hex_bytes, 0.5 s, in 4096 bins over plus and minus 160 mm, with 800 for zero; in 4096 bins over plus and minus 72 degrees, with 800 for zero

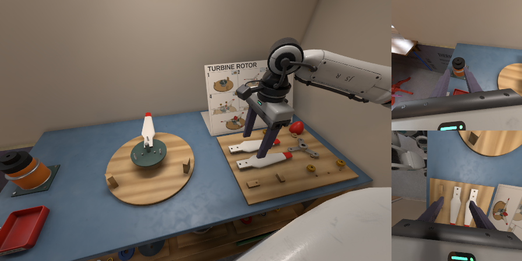R 184 360 340, 0 100 -1, -22 1 97, 81. L -490 267 190, -43 67 61, 82 0 58, 43. Base. Head -28 42. Camera 492, 0 67 74, 100 0 0

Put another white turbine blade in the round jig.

801801B067FC7F97FE9BD800800800800800800A98800800800800800
